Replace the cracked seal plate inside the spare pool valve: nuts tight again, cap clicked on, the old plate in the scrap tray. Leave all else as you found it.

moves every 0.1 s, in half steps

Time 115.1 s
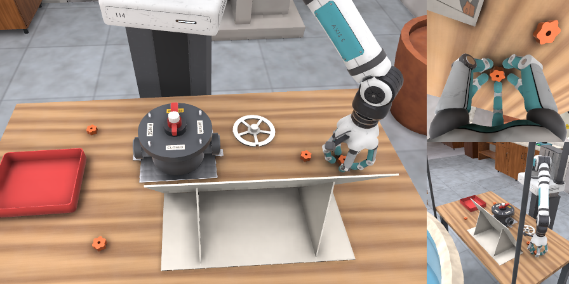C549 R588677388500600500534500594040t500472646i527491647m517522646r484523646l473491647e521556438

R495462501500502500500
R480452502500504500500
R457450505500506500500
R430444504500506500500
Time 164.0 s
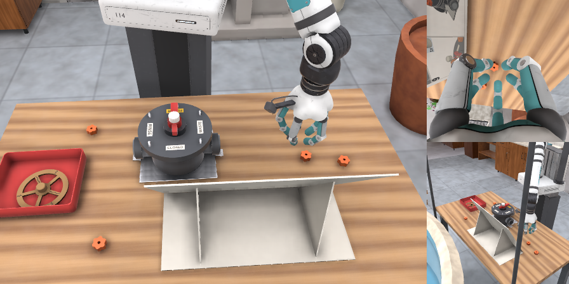C549 R556656391499600500556500583032t500474645i521493644m513519644r487518645l479493645e501524443

R538522502498492499500t500501500i501500500m500500501r499500500l500499500
R536526503500492500500t500498501i506498502m503504502r496505502l494498502
R528528500500494500500m502502501r498503501
R516530500499494497500
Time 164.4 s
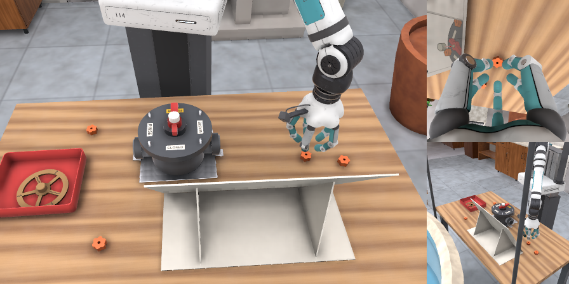C549 R563663391499600500552501586039t500472646i526492646m516522646r484522646l474492646e507530442

R506522501
R499510502
R499500502500500500500
R498498503
hold
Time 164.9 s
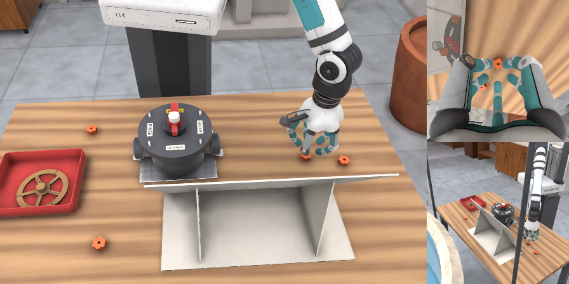C549 R564665391500600500551500586040t500472646i526492646m516522646r484522646l474491646e508532441

hold
R499514502i500500501r501499500l501500500
R499532502t500501500i497501499m498497499r502497499l503501499
R498540503t500508497i489504495m493490495r507490495l511504495
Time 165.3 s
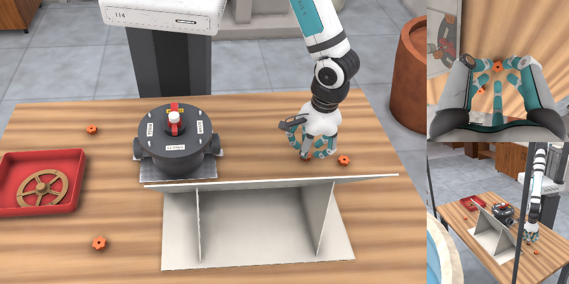C549 R564670391500600500551500586037t500473646i525492646m515521646r485521646l475492646e509534440

R499536502t500499500i499500500m499500500r501500500l499500500
R496532502t500505498i493502497m496494497r504494497l506502497
R497524501t500497502i504498503m502503503r498503503l496499503
R499514502t500502502i500500502m500499502r500499502l501500503
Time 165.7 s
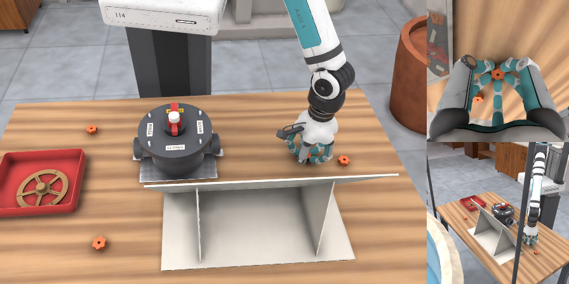C549 R564676391500600500551500586030t500475645i521493645m513517645r487518645l478493645e511539438

R499508502t500505502i505499503m503504503r497504503l503501503
Rt500509501i503499501m502503501r498503501l503501501
Rt500505500l506502500
Ri498501499m499498499r502498499l502501499
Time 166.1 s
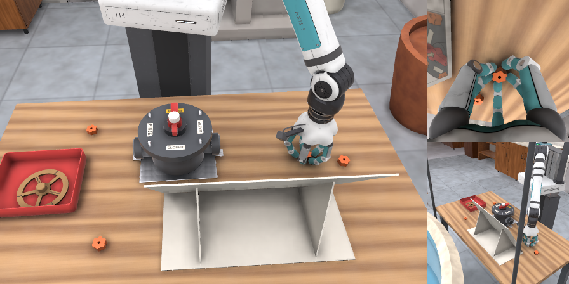C549 R564677391500600500551500586030t500482647i524492647m515520647r485521647l482494647e511540438

Rt500508495i486505494m491488494r509488494l513504493
Rt500515491i476508487m485479487r515479487l522507486
Rt500520487i472509482m481474480r517476482l527509480
R498494503i476508484m482475481r516479483
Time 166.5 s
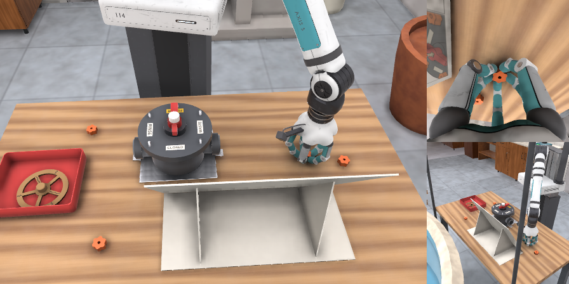C549 R564677391500600500551500586022t500484645i518493645m513517646r488515645l484495645e511540438

R495480504500498500500t500518489r516480484
R488462504500494500500i477509485l526508482
R464444509500488500500
R435434515500482500500
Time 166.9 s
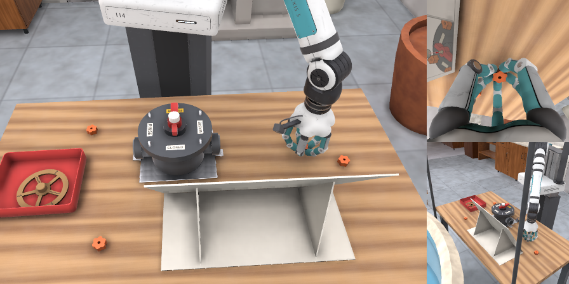C549 R559669392500600500545500589022t500484645i518493645m513517646r488515645l485495645e508533440

R411430519500478500500
R399430521500476500500
R395434523500474500500
R389440524499474502500m481476481r517481484l526506482
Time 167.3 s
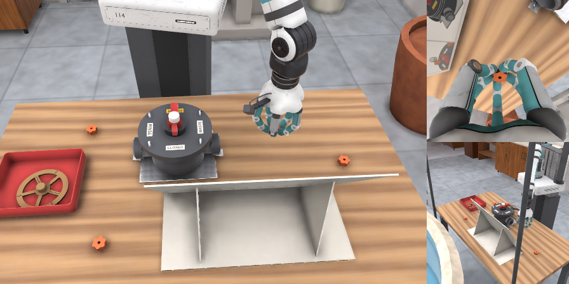C549 R538654397501600499528500596022t500484645i517493644m513517646r488514645l485496645e494517446

R387444525501474503500
R385446524502474501500
R385450524502472501500i478511485l526505482
R384456526501474503500
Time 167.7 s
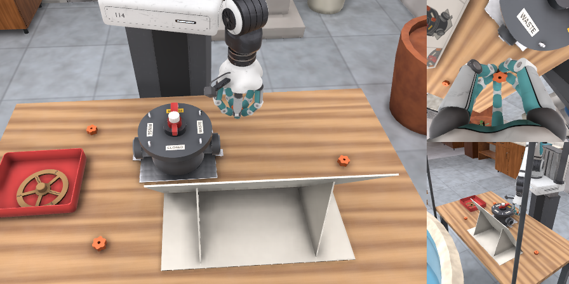C549 R514644401501600500509500600022t500484645i517493644m513517646r488514645l485496645e478505455

R387466525499476502500
R396476521499478502500
R422496516501482503500
R452512510501488503500
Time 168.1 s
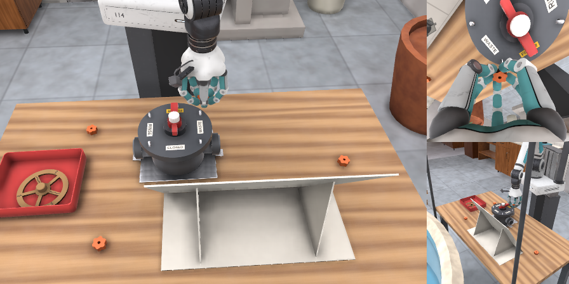C549 R495641406500600499495501600022t500484645i517493644m513518646r488514645l485496645e466499464

R478524505502494501500
R493528500i479512485m481476480r518482484l526504482
R497518501
hold
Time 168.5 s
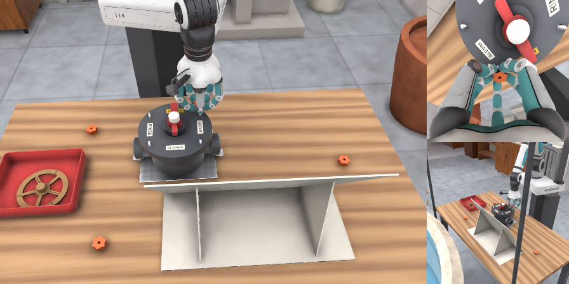C549 R493645406500600500493500600022t500484645i517493644m513518646r488514645l485495645e467500460

hold
hold
R499500502
R501502498
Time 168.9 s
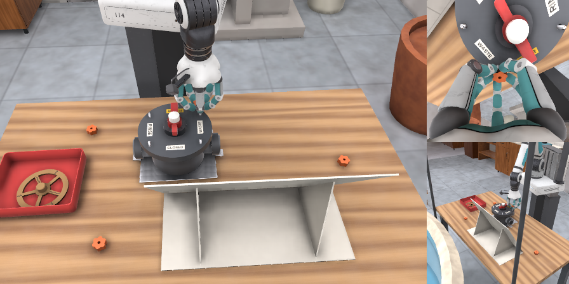C549 R493646406500600500493500600022t500484645i517493644m513518646r488514645l485495645e467500460

R502504497
R502506497
R500506500t499517489r519483484
R499508502
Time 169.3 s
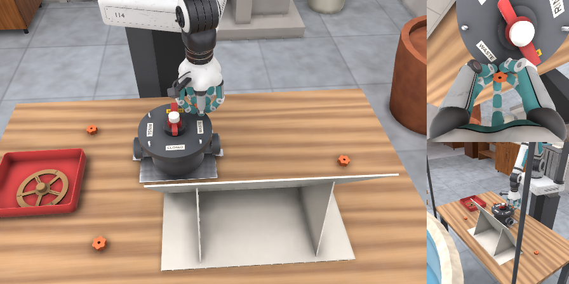C549 R494647405500600500493500600022t500484645i517493644m513518646r488514645l485495645e468501458

R499508502
R499508502
R499508502
R498508503t499517490i479513485m481475480r520483484l526503483
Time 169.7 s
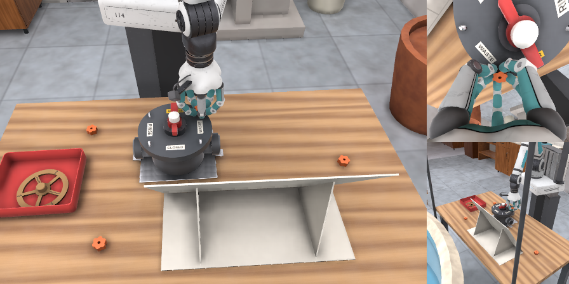C549 R494649405500600500493500600022t500484645i517493644m513518646r488515645l485495645e469502456

R499506502
R499504502
hold
hold
R497502501498524499500
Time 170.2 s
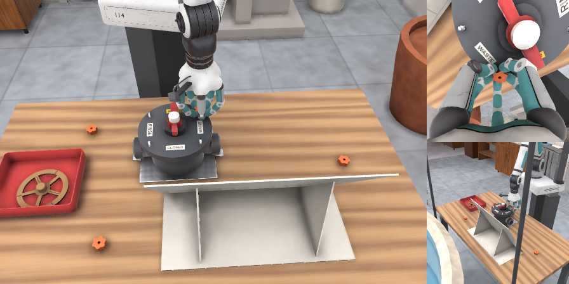C549 R494650405500600500493500600022t500484645i518493645m513518646r488515645l485495645e470502456

R497502501498552499500
R496500500500578500500
R495502501500596500500
R495502501500606500500
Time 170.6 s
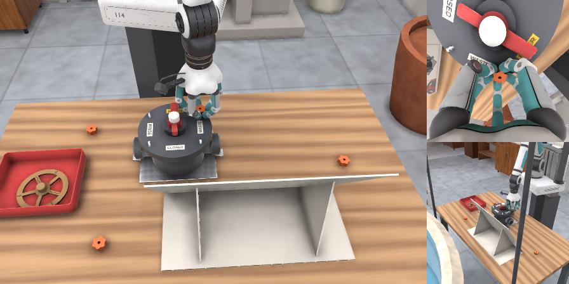C549 R493650405500600500535500594022t500484645i518493645m513518646r488515645l485495645e469502456

R495502501498608499500
R495502504498608499500
R495502504500608500500
R495502504500608500500
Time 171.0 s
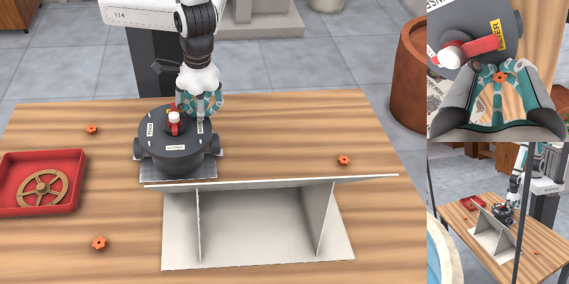C549 R493650405500600499591500542022t500484645i518493645m513517646r488515645l485495645e469502456

R495502504500608500500t499517489m480475479
R497502505500606500500
R497502505500606500500
R497502505500608500500t499517490i479514485l526503483
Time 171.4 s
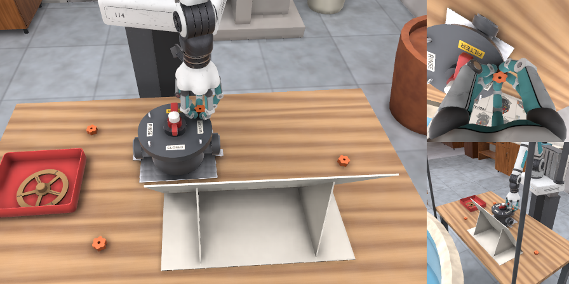C549 R492650405500600500590500457022t500484645i518493645m513518646r488515645l485495645e469502456

R499502506500608500500t499517490r520484484
R500502504500608500500t499517490
R500502504500606500500t499517490
R500502504500606500500t499517489
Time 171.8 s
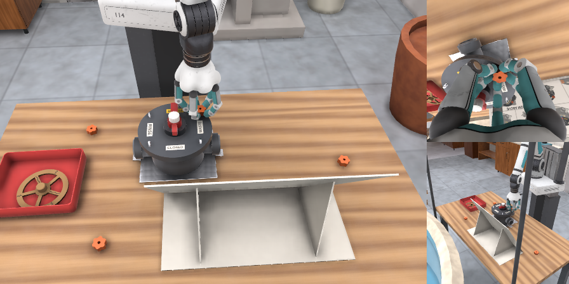C549 R492650406500600500534500406022t500484645i518493645m513518646r488515645l485495645e469502457

R500502504500608500500t499517489
R501502503500608500500t499517489
R501502503500608500500t499517489l526502483
R502502501500608500500t499517489
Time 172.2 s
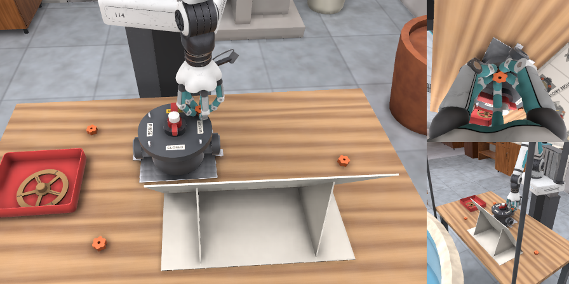C549 R493650406500600499467499406022t500484645i518493645m513518646r488515645l485495645e469502457

R502502501501606498500t499517489m480475478
R502502501501606498500t499517489l526503483
R500502500500608500500t499517490
R500502500500608500500t499517490
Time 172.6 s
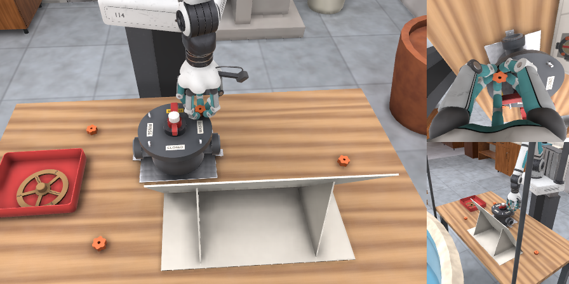C549 R494650406500600500410500457022t500484645i518493645m513518646r488515645l485494645e469502457

R500502500500608500500t498517490
R501502498500606500500t499515491i480510487m482477481r516483487l523504486
R498502499500594500500t499507496i491506495m491489493r509493495l511501494
R498502499499576497500t500499500i500501500m500500501r501500500l501500500
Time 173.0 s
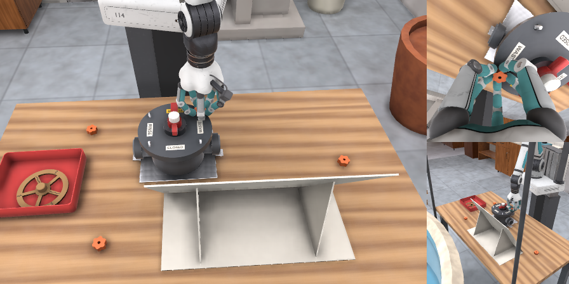C549 R494650406499600500408500539022t500484645i518493645m513518646r488515645l485495645e470502456

R500500500499548497500i501500500m500501500r500501500l500499500
R499498502500520500500m500501500l500499500
R497498501500486500500t500500499i500501499r500501499l500499499
R497496501500458500500t500499499i501501499m500501499r499501499l499499499
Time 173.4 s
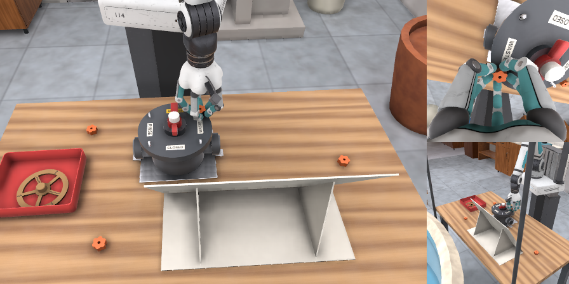C549 R494650406500600500415500553026t500482646i520492645m515520647r487516645l483494646e469502456

R497494501500430500500t500494500i505499500m503504499r497505500l494498499
R499494502500408500500t500491501i508499501m504505500r497507501l492497500
R499496502500398500500t500493501i506499501m503503500r497507501l493498501
R497498501500394500500i503500501m501501500r499503501
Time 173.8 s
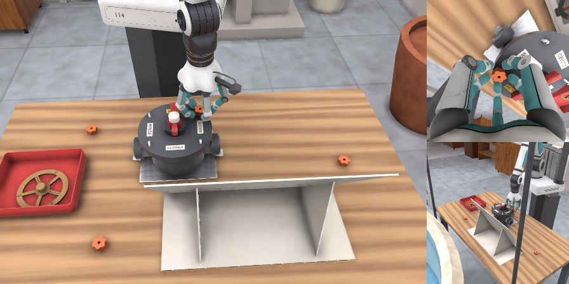C549 R494649406500600500400500494040t500474646i526492646m517524646r483522646l476492645e469502457

R497498501500394500500i499500501m499499500r501500501
R496498502500394500500m498498501r502498501
R498498503500394500500
R499498502500394500500l500500501
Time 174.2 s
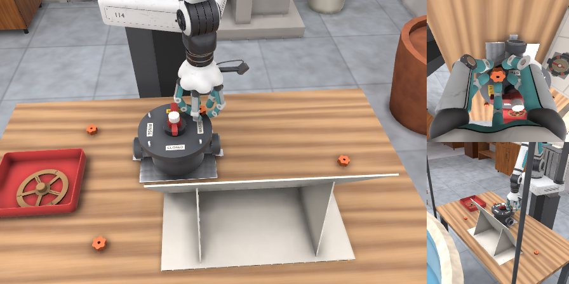C549 R494649406500600500433500426038t500473646i525492646m516522647r484522647l475491646e469502457

R497498501500394500500
R497498501500394500500
R496498502500394500500
R498498503500394500500
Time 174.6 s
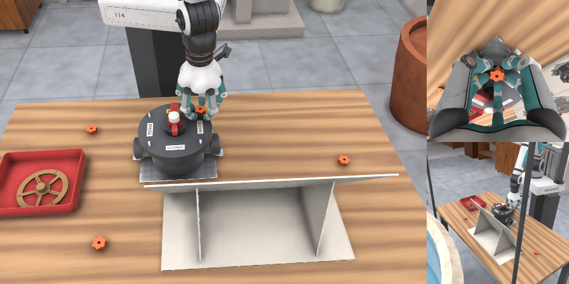C549 R494649406500600500505500400037t500473646i525492646m516522647r485521647l475491647e469502457

R499498502500394500500
R499498502500394500500
R497498501500394500500
R496498502500394500500
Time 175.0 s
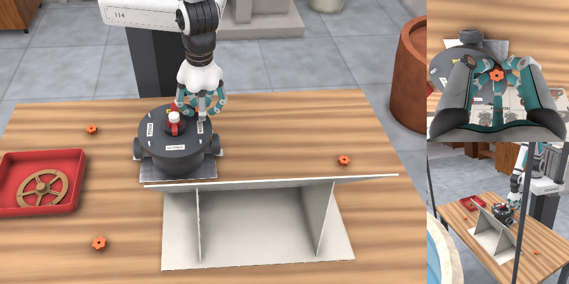C549 R494649406500600500567500426037t500473646i525492646m516522647r485521647l475491647e469502457

R497498501500394500500
R499498502500394500500
R499498502499394502500
R496498502499392502500
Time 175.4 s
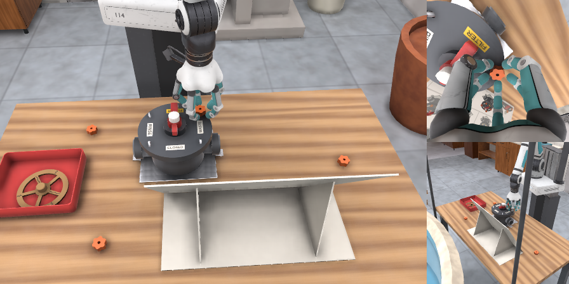C549 R493649405500600500600500504037t500473646i525492646m516522647r485521647l475491647e469502457

R496498502500394500500
R496498502500394500500
R499498502500394500500
R499498502500394500500
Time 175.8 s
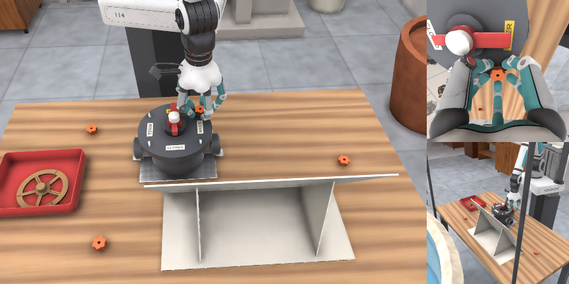C549 R493649406500600500568500573037t500473646i525492646m516522647r485521647l475491647e469502457

R497500501500394500500
R496502502500402500500t500502501i497501501m498497500r502497500l503502500
R498504503500420500500t500506501i494502501m496494500r504494500l507503500
R499502502500444500500t500509500i491503500m497495500r503495500l505502500
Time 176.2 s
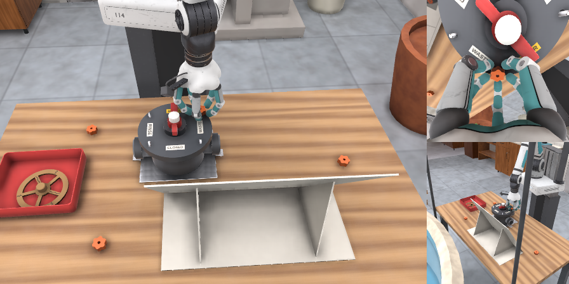C549 R493649406500600500505500600033t500475647i523492647m514520647r486519647l477493647e469502457

R499500502498474499500t500506499i493502499m496495499r504495499l506502499
Rt500506499i497501499m496495499r503495499l501500499
R499498502500500500500t500507496i488503493m493491494r507491494l511504494
Rt500514492i478507486m488483488r513483487l521507487
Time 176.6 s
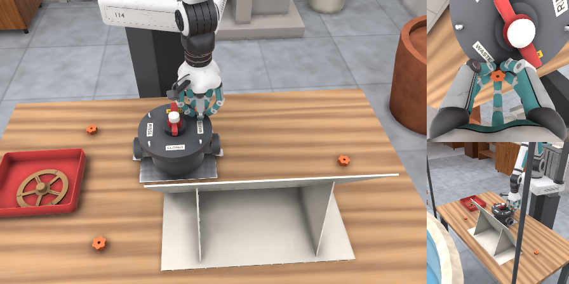C549 R493650406500600500493500600023t500480647i519494647m511516647r488516647l480493647e469502457

Rt500515491i477507486m488483487r514482486l522507487
R499498502498512499500i478506487r513483488
R497496501498534499500
R497496501500562500500l520505488
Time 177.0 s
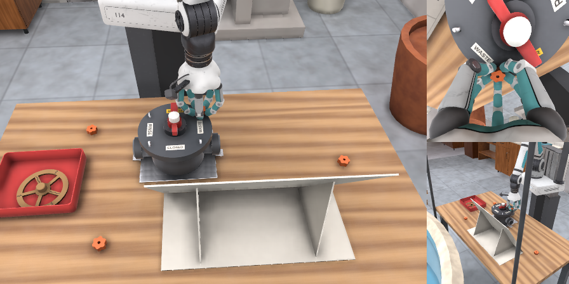C549 R493650406500600499504501600021t500481646i518495647m511514646r489515646l481495646e469502457

R499496502500586500500
R499496502500600500500t500516491i476506485m486483486r514481485l523505486
R497498501501606498500t500518489i473507482m484481484r516479483l526506484
R497498501501606498500t500520488i471508480m483479482r517477481l528507482
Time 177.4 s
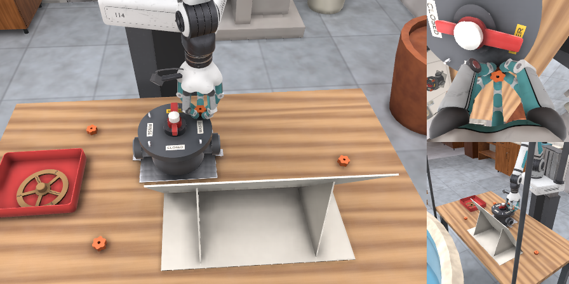C549 R493650406500600500567500574021t500482646i518495646m511514646r489515646l481495646e469502456

R497496501500606500500
R499496502500606500500i471507480l528506482
R499496502500606500500
R497496501500606500500
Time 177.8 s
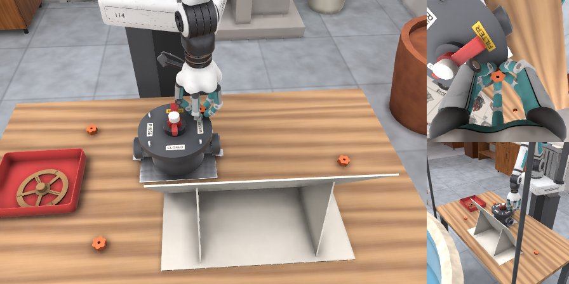C549 R493650406500600500600500506021t500482646i518495646m511514646r489515646l482495646e469502456

R497496501500606500500
R497496501500608500500
R497496501500608500500
R496496502500606500500
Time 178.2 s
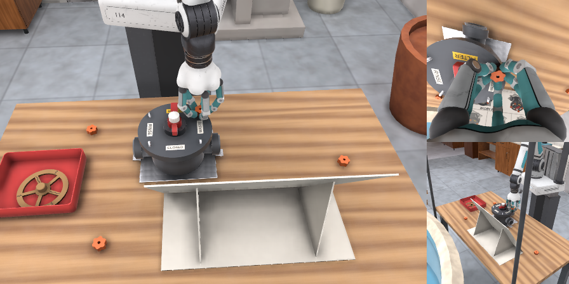C549 R493650406500600500575500433021t500482646i518495646m511514646r489515646l482495646e469502456

R496496502498606499500
R496496502500606500500i471506480m482479481l528505482
R498496503500606500500
R498498503500606500500
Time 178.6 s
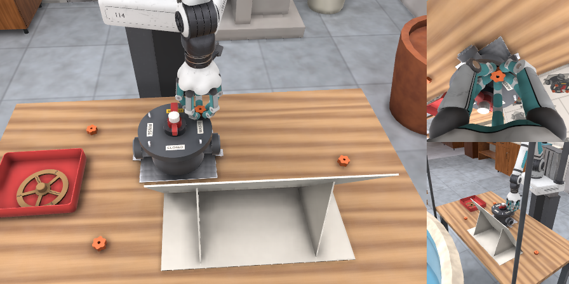C549 R493650405500600500507500400021t500482646i518495646m511514646r489515646l482495646e469502456

R496496502500606500500
R496496502500606500500
R498498503500606500500
R498496503500606500500
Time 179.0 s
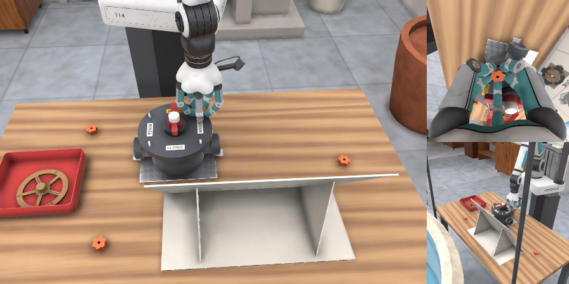C549 R493650405500600500442500418021t500481646i518495646m511514646r489514646l482495646e469502456

R498496503500608500500
R498498503500608500500
R498498503498606499500i471506480m482480482r518478481l528504482
R498496503500606500500
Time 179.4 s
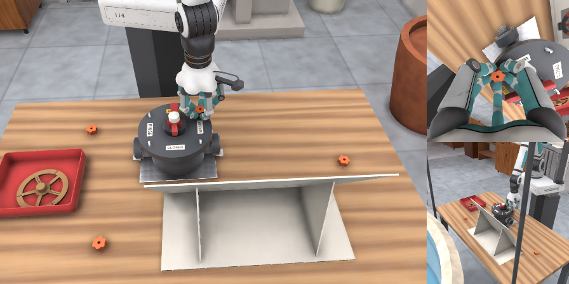C549 R493650406500600500400500493021t500481646i518495646m511514646r489514646l482494646e469502456

R499496502500602500500t500514492i478504488m487485489r513484488l521503489
R499498502500586500500t500504498i493501497m496495497r504495497l506501497
R499496502500564500500t500499500i501500500m501500500r499500500l500501500
R499496502500534500500l499500500
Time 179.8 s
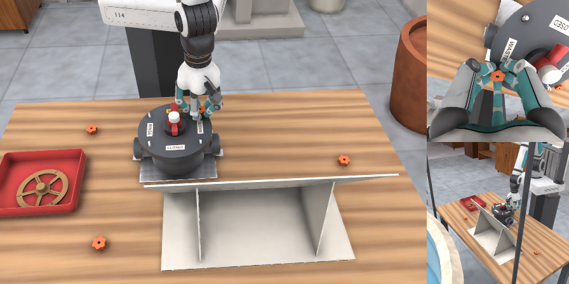C549 R493650406500600500415500553023t500480647i519494647m512515646r488515647l480494647e469502456

R499494502499506502500t500500499i500500499m500501499r500500499
R499492502499476502500t500500499i500500499r500500499l500499499
R499492502500450500500t500497499i502499499m501503499r498502499l498499499
R497494501500422500500t500494500i506498499m503505500r496505500l495498499
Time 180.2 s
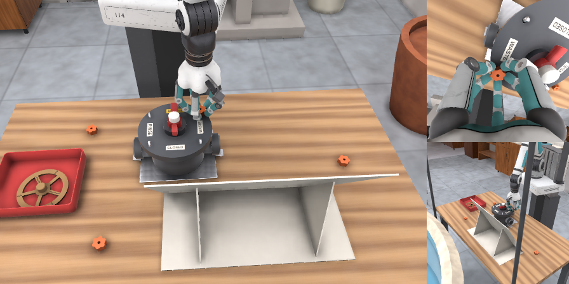C549 R493649406500600500409500541027t500478646i521494647m513517646r487517646l479494646e469502457

R497496501500402500500m503505500r496506500l495498500
R498498503500394500500t500497501i504499501r498504501l497499501
R498500503500394500500i501499501m501502501l499499501
R499500502500394500500r501500500
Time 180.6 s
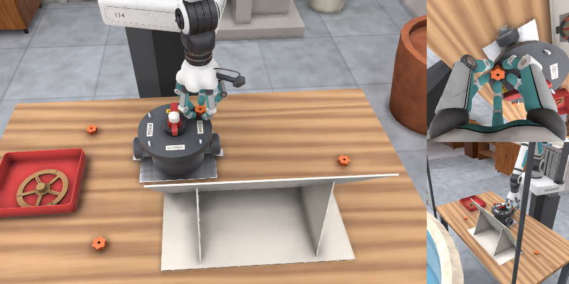C549 R493649406500600499405500468038t500473647i526492647m516521646r484522647l475492647e469502457

R499498502500392500500i499500500
R499498502500392500500
R496498502500392500500
R497498501500394500500
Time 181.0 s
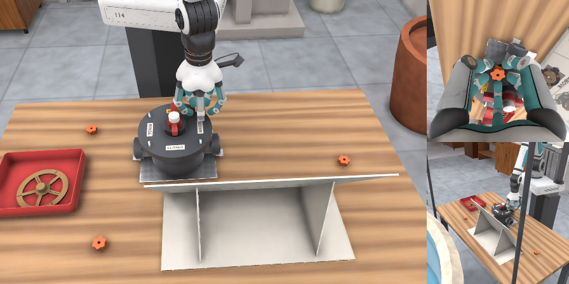C549 R493649406500600499456499410038t500473647i525492647m516522647r484522646l475492647e469502457

R499498502500394500500
R499498502500392500500
R499500502500392500500
R499498502500392500500
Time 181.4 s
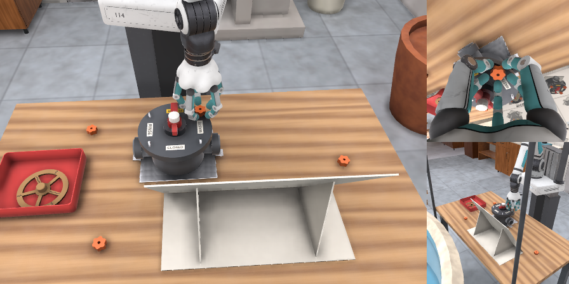C549 R493649406500600500533499405038t500473647i525492647m516522647r484522646l475492647e469502457

R499498502500392500500
R499498502499394502500
R497500501499394502500
R498498503500392500500
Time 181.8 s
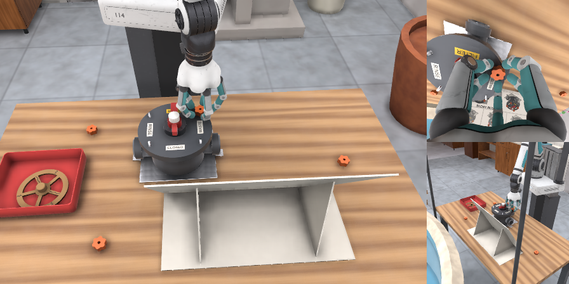C549 R493649406500600499590500456038t500473647i525492647m516522647r484522646l475492647e469502457

R499498502500392500500
R499498502500392500500
R499498502500392500500
R496498502500394500500
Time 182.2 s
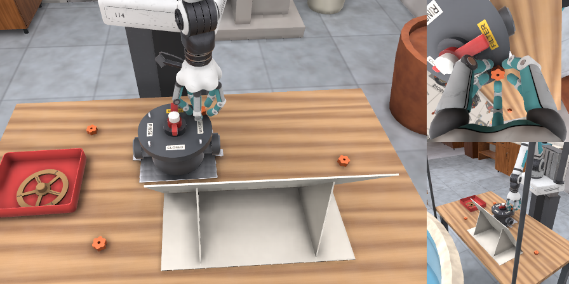C549 R493649406500600500594500534038t500473647i525492647m516522647r484522646l475492647e469502457

R496498502500394500500
R499500502500392500500
R499500502500392500500
R499502502498396499500t500502500i498501500m499499500l501501500
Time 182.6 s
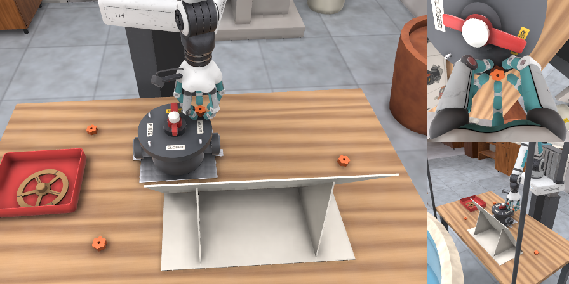C549 R493649406500600500542500591038t500473647i525492647m516522647r484522646l475492647e469502457

R499504502498412499500t500505500i495502500m497496500r503496500l505502500
R499504502500434500500t500508500i492503500m495493500r505494500l508503500
R499500502500462500500t500505500i495502500m497496500r506492500l505501500
R497498501t500506500i494502500m496495500r503496500l506502500
